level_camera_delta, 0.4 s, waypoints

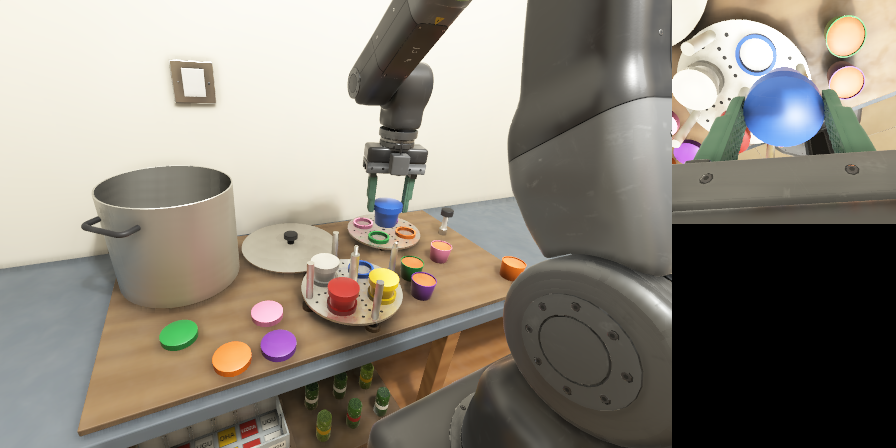R 121 249 592, 1 100 0, 100 -1 8, 58. Base. Camera 451, 3 45 89, 100 -7 0

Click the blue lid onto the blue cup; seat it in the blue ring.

R460567500500495500487
